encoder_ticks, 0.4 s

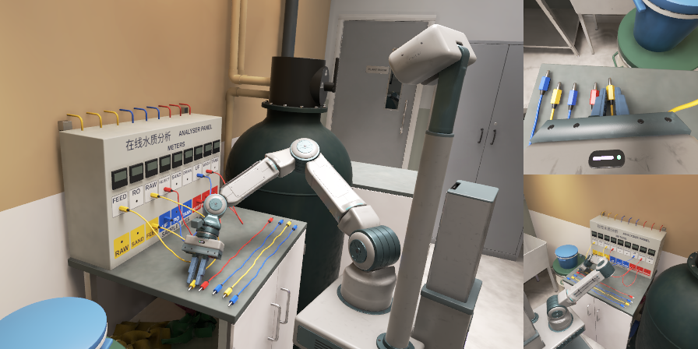R joints 25 58 69 110 -22 38 -69, 447 320 17, -25 58 -77, 92 40 0, 14. Torso joints 445. Base. Camera -225 942 605, 57 -77 -28, -79 -61 7
2327,2709,2837,3294,1801,2486,1265,14,445,0,0,2048

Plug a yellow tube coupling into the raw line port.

2343,2664,2872,3289,1818,2498,1318,0,446,0,0,2048
